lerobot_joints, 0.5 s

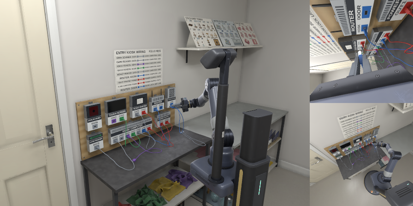R joints 23 42 78 84 81 -40, 620 5 296, 46 87 -16, 9 -22 -97, 11. Torso joints 442. Base. Camera -865 976 820, 85 -46 -27, -48 -88 0
{"j1.pos": 22.6, "j2.pos": 41.9, "j3.pos": 78.5, "j4.pos": 84.5, "j5.pos": 81.1, "j6.pos": -40.1, "grip.pos": 10, "t1.pos": 442.3, "forward.pos": 0.0, "left.pos": 0.0, "turn_left.pos": 0.0}

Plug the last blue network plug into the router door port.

{"j1.pos": 19.2, "j2.pos": 61.2, "j3.pos": 58.2, "j4.pos": 96.4, "j5.pos": 79.9, "j6.pos": -30.5, "grip.pos": 0, "t1.pos": 442.4, "forward.pos": 0.2, "left.pos": 0.0, "turn_left.pos": 0.0}
